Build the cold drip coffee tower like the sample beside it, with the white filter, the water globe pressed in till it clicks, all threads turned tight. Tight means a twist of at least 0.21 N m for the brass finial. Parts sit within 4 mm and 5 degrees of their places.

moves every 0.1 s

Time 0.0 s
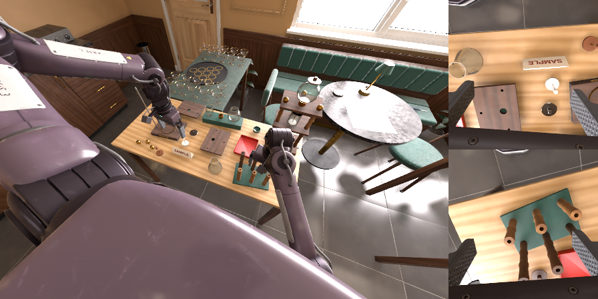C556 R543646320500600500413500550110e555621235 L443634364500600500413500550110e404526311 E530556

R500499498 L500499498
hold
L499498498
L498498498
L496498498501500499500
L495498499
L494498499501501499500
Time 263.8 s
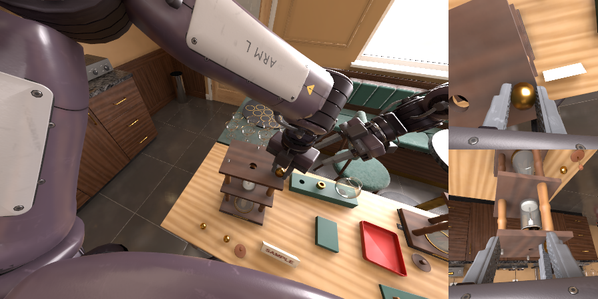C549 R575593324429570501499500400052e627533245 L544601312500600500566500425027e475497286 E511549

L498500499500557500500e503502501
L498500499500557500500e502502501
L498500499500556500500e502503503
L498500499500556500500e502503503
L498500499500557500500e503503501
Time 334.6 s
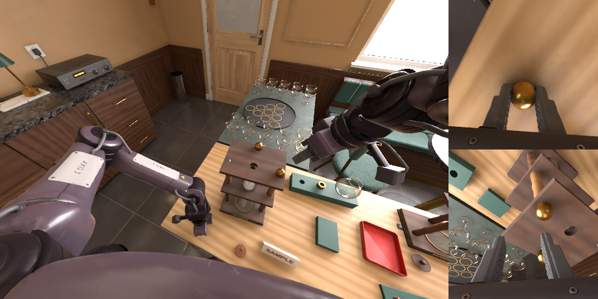C549 R554580312486594531409500459040e620514242 L478686295500600500492500600026e420573312 E511549

L499486499
L501475501500498500500
L501465501500496500500
L502456503500493500500e494475502
L502450505500490500500
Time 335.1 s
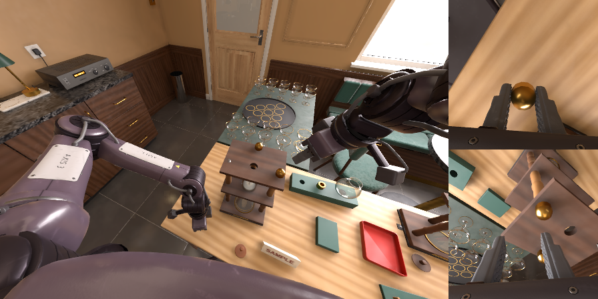C549 R554580312486594531409500459040e620514242 L479668296500600500484500599026e416564312 E511549

L503447505500488500500
L503446506500487500500
L504446507500487500500e497469499
L504446507500486501500e502457499
L505447508500486501500e505447496
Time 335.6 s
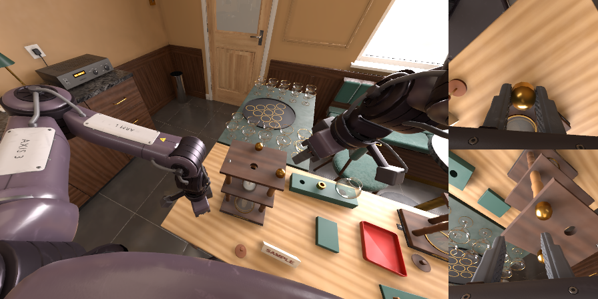C549 R554580312486594531409500459040e620513242 L481638300500600500459500591026e413546311 E511549

L506447508500486500500e503447490
L508446509499485500500e502449486
L508447510499484500500e502456484
L510448513500484500500e504460483
L513450515500484500500e508466485
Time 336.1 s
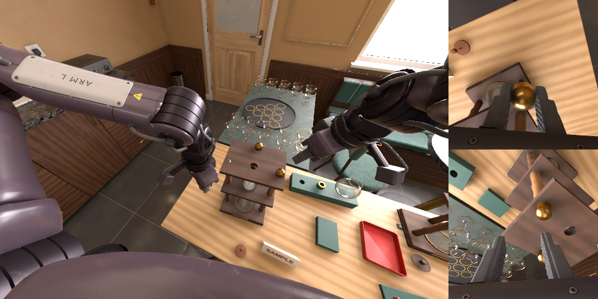C549 R554580312486594531409500459040e620514242 L485611306500600500436500577026e415519303 E511549

L518453518500484500500e515467486
L523458521500483500500e522473491
L527468523500483500500e529477495
L528477524500485500500e533481497
L526487522501488500500e530490502
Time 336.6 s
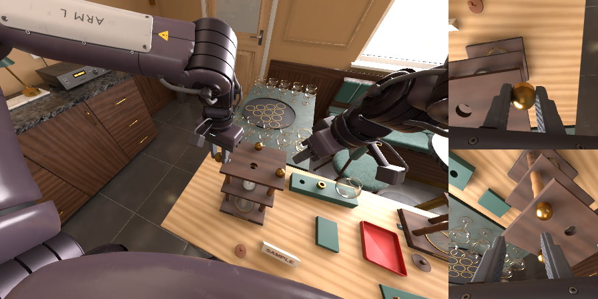C549 R554580312486594531409500459040e620513242 L499590320500600499414500551026e427504298 E511549

L521496517501490500500e525498507
L514506511500493499500e518504509
L508514507500496499500
L503515503
L500511499
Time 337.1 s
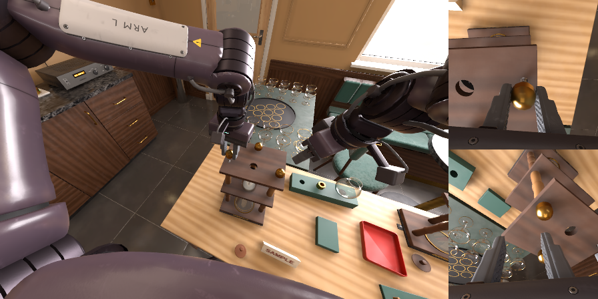C549 R554580312486594531409500459040e620514241 L506595325500600500410500543026e436506302 E511549

L498505498
L498501498
hold
hold
L499501499
L499502499
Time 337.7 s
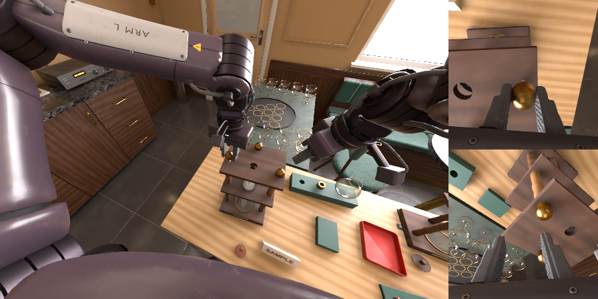C549 R554580312486594531409500459040e620514242 L506597325500600500410500543026e436507303 E511549

L499504498
L499505498
L499505499
L499504499
L499502499
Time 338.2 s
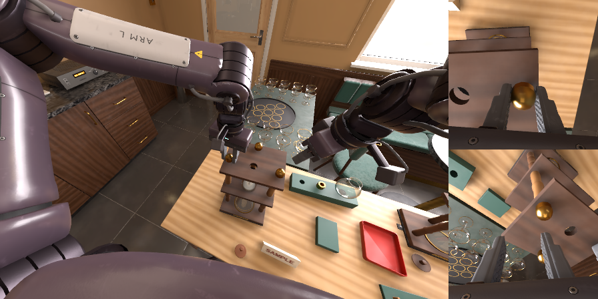C549 R554580312486594531409500459040e620514242 L506600324500600500410500543026e436508304 E511549

hold
hold
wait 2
L499501499
L499503499500504500500
L499502499500524500500e504496497
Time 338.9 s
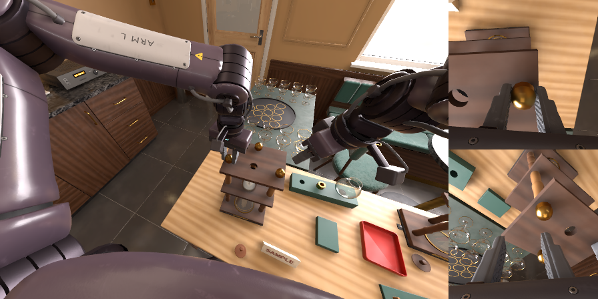C549 R554580312486594531409500459040e620514242 L505600325500600500410500544026e436509304 E511549

L499501499500546500500
L499501499500555500500e506490493
L499501499500557500500
L499501499500557500500e507489491
L499501499500557500500
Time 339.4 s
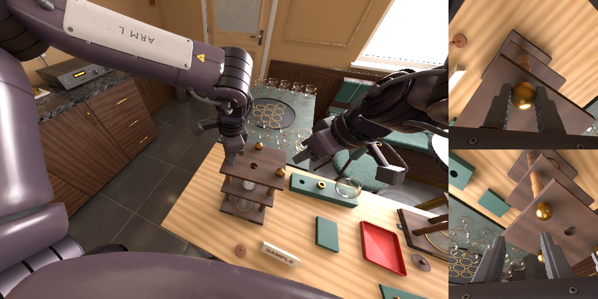C549 R554580312486594531409500459040e620514242 L506600325500600500478500598026e439503300 E511549

L499501499500557500500e508489491
L499501499500558500500
L499501499500558500500e509489490
L499501500500557500500e506494493
L499501500500557500500
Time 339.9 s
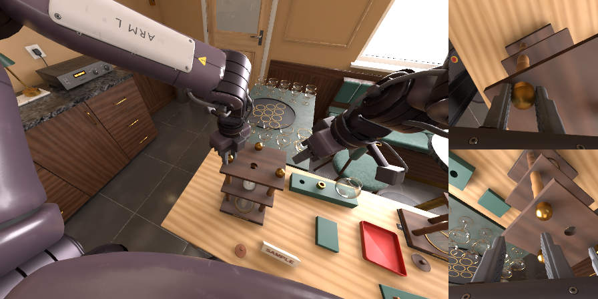C549 R554580312486594531409500459040e620514242 L506600325500600500583500556026e442497295 E511549

L499501500500557500500e502501501
L499501500500557500500
L499501500500557500500e502501502
L499501500500557500500e501503504
L499501500500557500500e502501502
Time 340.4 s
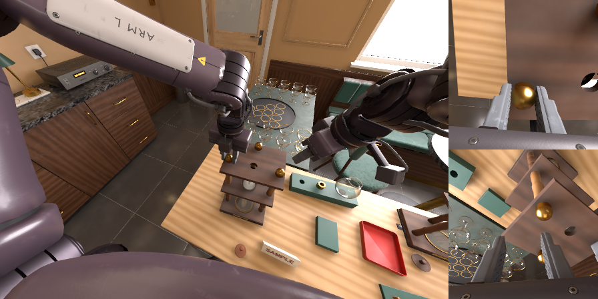C549 R554580313486594531409500459040e620514242 L505600325500600500588500452026e442497294 E511549

L499501500500556500500e502502502
L500501500500556500500
L500501500500557500500e501501501
L500501500500557500500e500503503
L500501500500557500500e501502502
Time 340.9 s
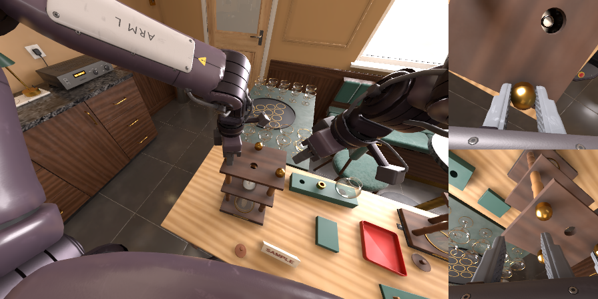C549 R554580312486594531409500459040e620514242 L505600325500600500509500400026e442497294 E511549

L500501499500557499500e501501502
L500501499500557500500e501501502
L500501499500553500500e501503504
L500501499500532500500
L500501499499511500500
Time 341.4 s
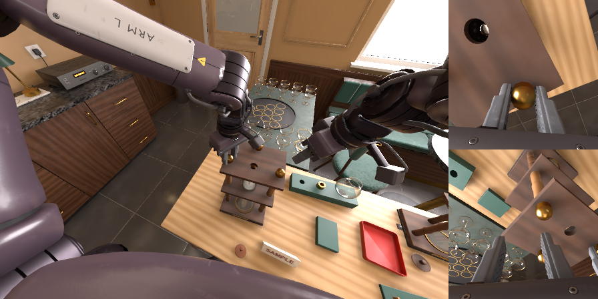C549 R554580312486594531409500459040e620514242 L506601325500600501419500442026e442497294 E511549

hold
L500501499500500500500
hold
L500502499500500500512
hold
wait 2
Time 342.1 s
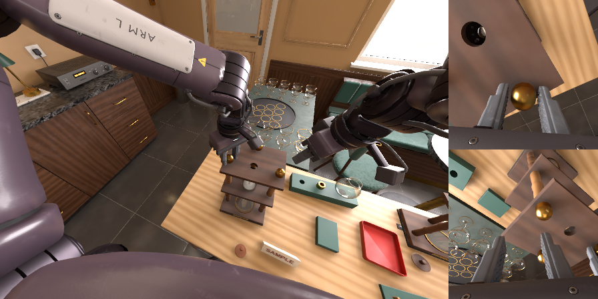C549 R554580312486594531409500459040e620514242 L506601325500600500417500444038e442497294 E511549

L499500499500495500500
L498498498500476500500
L498498498500455500500
L499499499500446500500
L499500500501445500500
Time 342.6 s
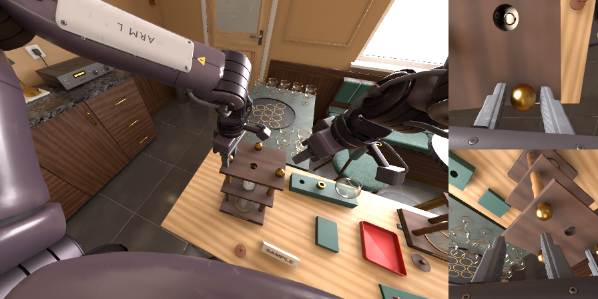C549 R554580312486594531409500459040e620514242 L506601325500600500461500408038e440501298 E511549

L499500500501444500500
L499499499500444500500e496511509
L499499499500445500500
L499499499501445500500
L499500499500445500500
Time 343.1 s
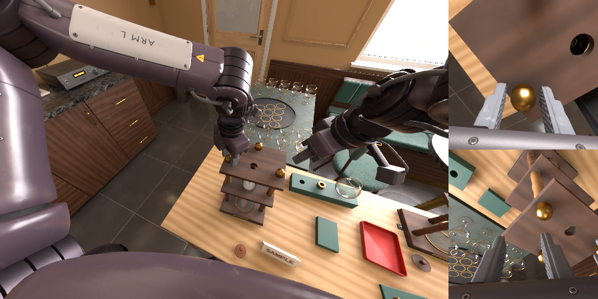C549 R554580312486594531409500459040e620514242 L505601325500600500562501422038e437507303 E511549

L499500499500444500500e498510507
L499499499500444500500
L499499498500445500500e499506505
L499499499500445500500e502500501
L499499499501445500500
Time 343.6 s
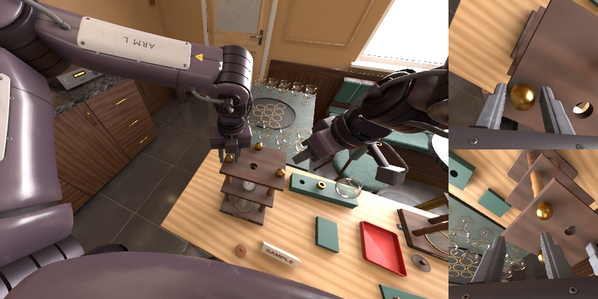C549 R554580312486594531409500459040e620514241 L505601325500600500598500517038e436511305 E511549

L499499499501444500500e502499499
L499500499500444500500
L499499499500445500500e502499499
L499500499500445500500e502498499
L499499499500444500500e501502502
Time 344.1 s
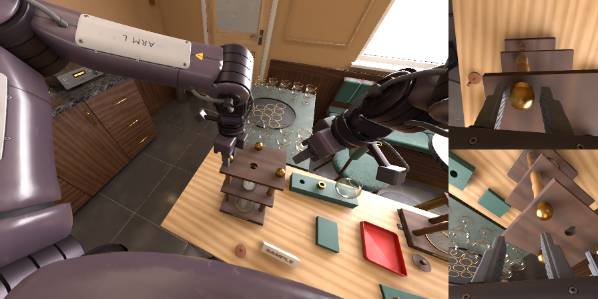C549 R554580312486594531409500459040e620513241 L506600325500600500532500595038e436510305 E511549

L499499498500444500500e501501501
L499499499500444500500e501502501
L499499499500448500462e502498499
L498500499500468500500
hold
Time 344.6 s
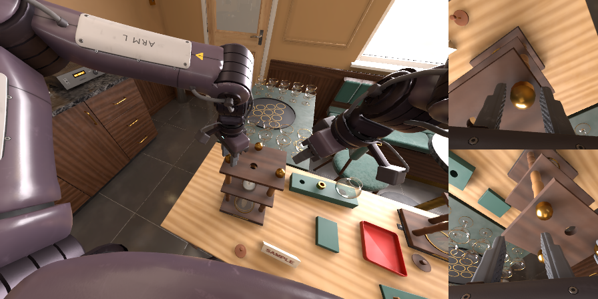C549 R554580312486594531409500459040e620513241 L505600325499600500446500584038e436510305 E511549

hold
hold
hold
L499499499500504500500e502497498
L499499499500524500500e503493496
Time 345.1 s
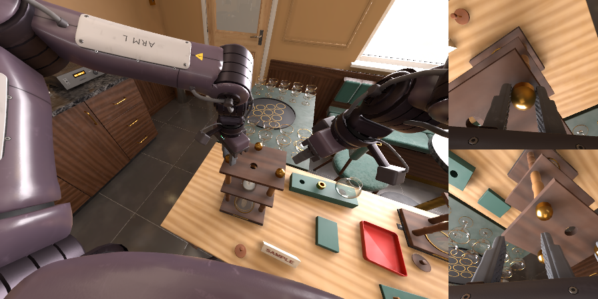C549 R554580312486594531409500459040e620513242 L505600324499600500445500584026e436510305 E511549

L499499499500546500500
L499499499500555500500e505490493
L499499499500556500500
L499499499500556500500e506489492
L499499499500556500500
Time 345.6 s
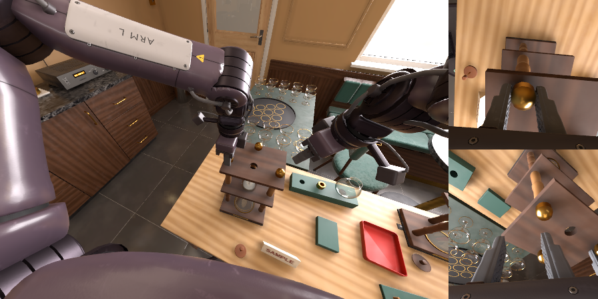C549 R554580312486594531409500459040e620513242 L505600324499600500530500595026e438504301 E511549

L499499499500557500500e507488491
L499499500499557500500
L499499500500557500500e509489490
L499499500500556500500
L499499500500556500500
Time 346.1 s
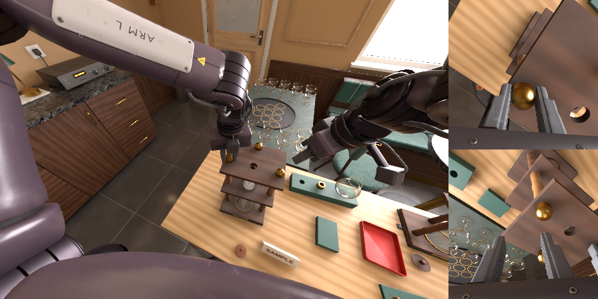C549 R554581312486594531409500459040e620514242 L505601325500600500600500506026e441498296 E511549

L499499500500556500500e505497496
L499499500501557500500e501501501
L499499500501557500500
L500499500500557500500e502501501
L500499500500556500500
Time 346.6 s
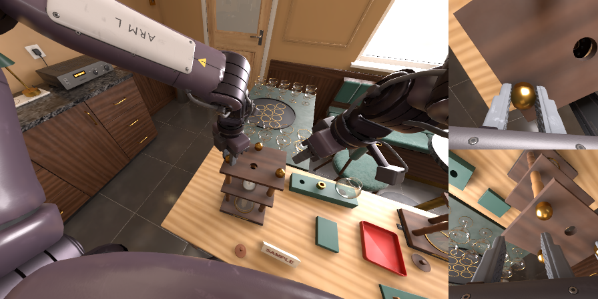C549 R554580312486594531409500459040e620514242 L505601325500600500551500414026e442497294 E511549

L500499500500556499500e501501501
L500499499500557499500e499503504
L500499499500557500500e501501501
L500499499500556500500e501502502
L500499499500556499500
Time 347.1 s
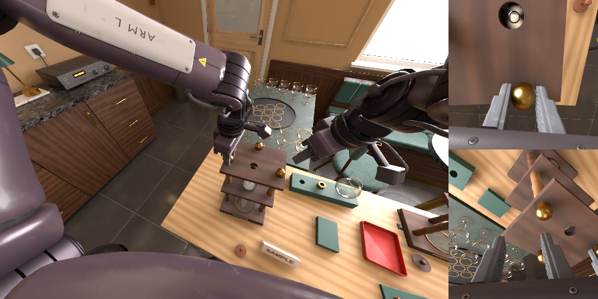C549 R554580312486594531409500459040e620514242 L505601325500600500448500414026e442497294 E511549

L500499499499557499500e501500501
L500499499500557500500
L499499499500552500500
L499499499500533500500
hold
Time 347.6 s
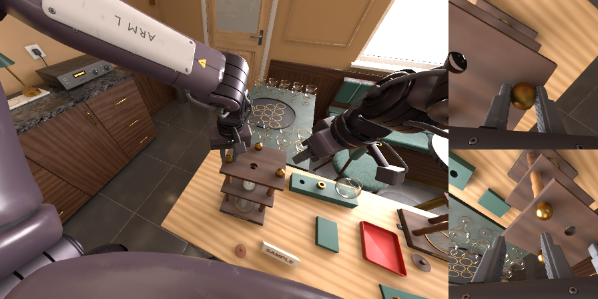C549 R554580312486594531409500459040e620514242 L505601325500600500400500491026e444494291 E511549

hold
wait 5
L499498499500500500511
hold
hold
hold
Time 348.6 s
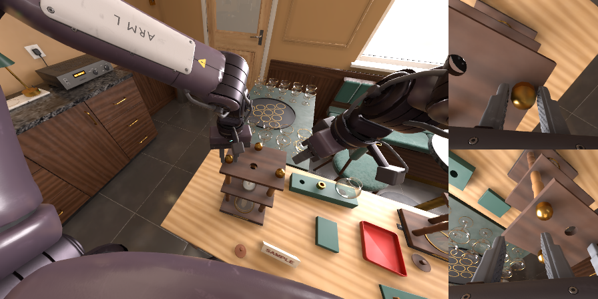C549 R554580312486594531409500459040e620514242 L505601325500600500400500492037e444494291 E511549

hold
hold
L499500499500487500500
L499500499500464500500
L499500499500449500500
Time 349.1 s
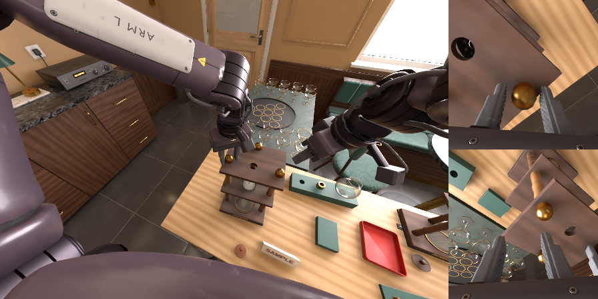C549 R554580312486594531409500459040e620514242 L505600325500600500410500457037e442496293 E511549

L498500499500444500500
L498500499500443500500
L499500499501444500500
L499500498501444500500
L499499498500443500500e497510508
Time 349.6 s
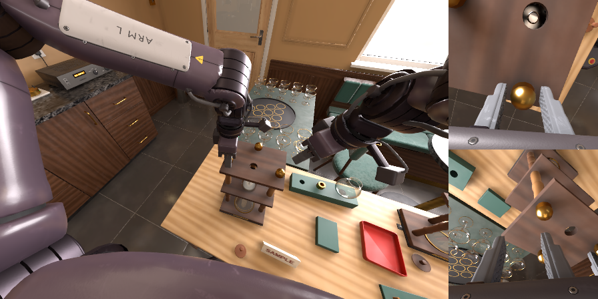C549 R554580312486594531409500459040e620514242 L505601324500600500497500400037e438503300 E511549

L499499499500443500500
L499499499500444500500
L499500499500444500500
L499500499500443500500e499510508
L499500499500443500500
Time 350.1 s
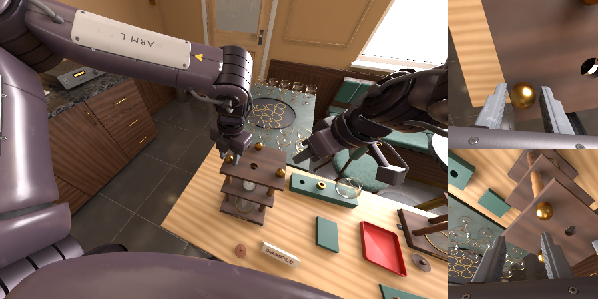C549 R554580312486594531409500459040e620514241 L505600324500600500587500451037e436508304 E511549

L499499499500444500500
L499499499500444500500e501503502
L499500499500443500500e503499500
L499499498501443500500e503499500
L499500499500444500500e502500500
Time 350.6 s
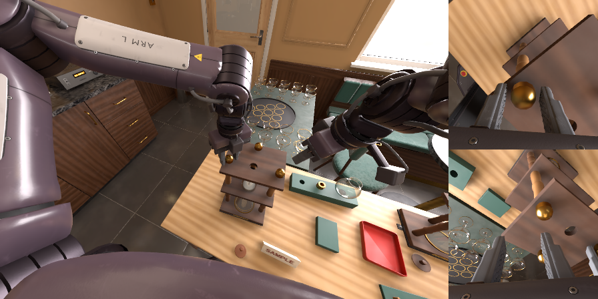C549 R554580312486594531409500459040e620514241 L505601324500600500589500545037e435511305 E511549

L499500499500444500500e502503502
L499499499500444500500e502500500
L499499499500443500500
L499499499500443500500e502499500
L499500499500443500500e502499500
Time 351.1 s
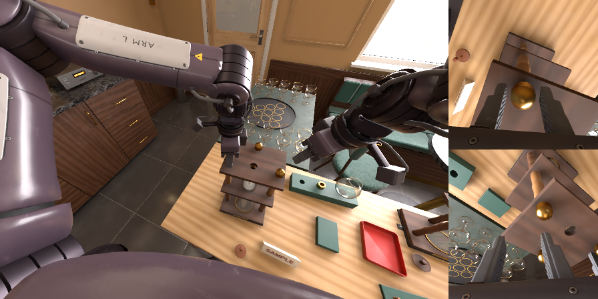C549 R554580312486594531409500459040e620514241 L505600324500600500490500600037e436511305 E511549

L499499499500444500500e502499500
L499500499500457500463e502498499
L499499499500479500500
hold
hold
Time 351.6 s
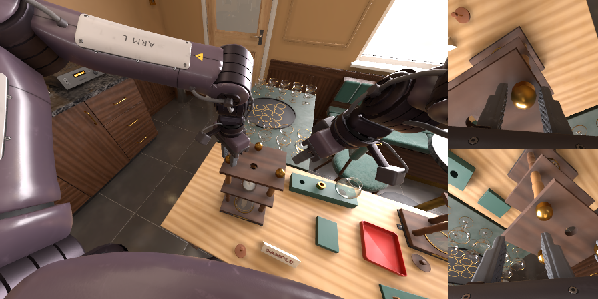C549 R554580312486594531409500459040e620514242 L505600324500600500443500582028e436510305 E511549

hold
hold
L499500499500513500500
L499500499500537500500
L499500499500552500500e504490493
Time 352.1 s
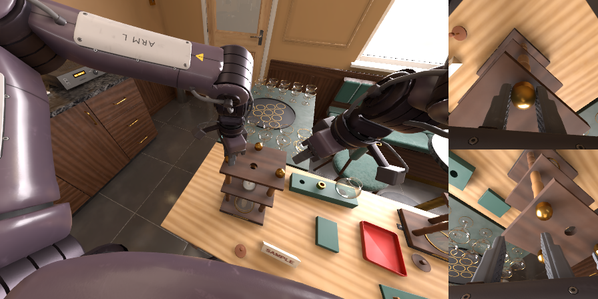C549 R554580312486594531409500459040e620514242 L506600324500600500477500597027e436509304 E511549

L499500499500556500500
L499500499500556500500e505489492
L499500499500557500500
L499500499500557500500e506489491
L499500499500556500500
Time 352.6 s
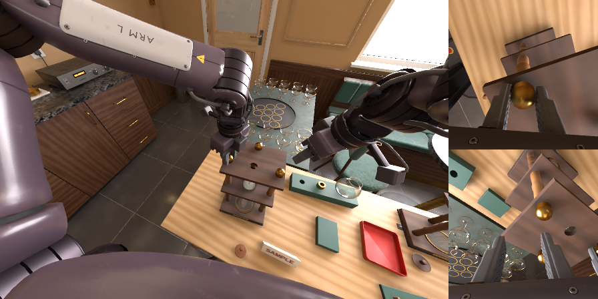C549 R554580312486594531409500459040e620513242 L506600324500600500568500574027e439502299 E511549

L499500499500556500500e508489491
L499500499500557500500
L499500499500557500500e509489490
L499500499500556500500e506494494
L499500499500556500500
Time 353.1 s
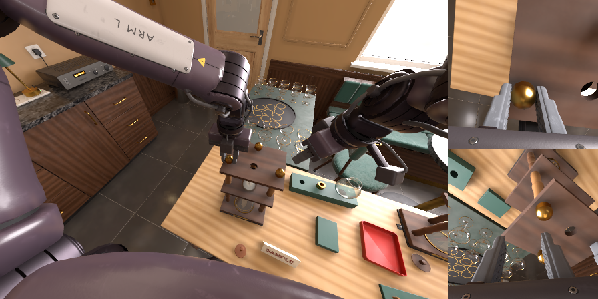C549 R554581312486594531409500459040e620514242 L505601325500600500593500464027e442497294 E511549

L499500499500557500500e502501501
L499500499500557500500e501503503
L499500499500556500500e502502502
L499500499500556500500e502502502
L499500499500557500500e503501501
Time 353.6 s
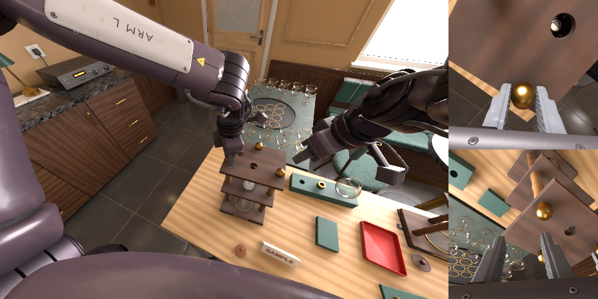C549 R554580312486594531409500459040e620514242 L505601324500600500522500402027e442497294 E511549

L499500499500557500500e502501502
L499500499500557500500e502502503
L499500499500556500500e502502502
L499500499500556500500e502502502
L499500499500557500500e503500500
